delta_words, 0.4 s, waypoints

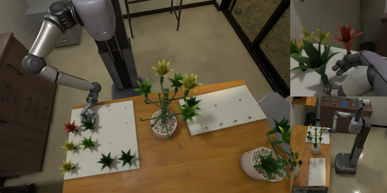R -375 770 254, 35 50 -79, -91 0 -40, 29, tips 13 19 104, 20 60 105, 5 60 105, -8 34 56. Base. Camera 807, -8 88 47, 100 9 0

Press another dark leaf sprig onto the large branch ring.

R right 8 down 10 near 20 tipaway 0 open 1t500500500i500499500m500500500r500500500 B500500500
